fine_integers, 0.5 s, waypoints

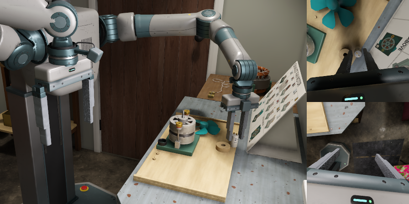R 457 -376 263, 0 0 -100, 0 -100 0, 128. L 698 216 54, 0 1 -100, 64 77 1, 39. Base. Camera 994 -867 635, -48 79 -39, 84 53 4
45709,-37602,26296,-31400,25,21,12800,69776,21609,5395,10758,29513,90,3872,0,0,0

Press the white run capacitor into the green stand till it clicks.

45701,-37591,26301,-31395,24,22,12800,69764,21600,4686,10763,29527,90,1376,-3,-1,-2
